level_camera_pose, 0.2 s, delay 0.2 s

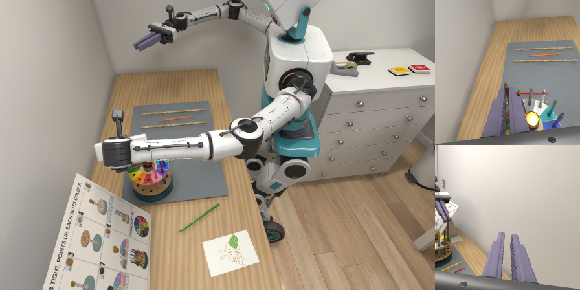R -315 459 1016, -59 10 -80, -81 -1 59, 13. L -275 569 566, -25 62 74, 95 -1 32, 7. Base. Camera 1640, 1 71 70, 100 -2 0
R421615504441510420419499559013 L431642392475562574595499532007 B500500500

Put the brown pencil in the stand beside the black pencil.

L431650392475562575595499532000
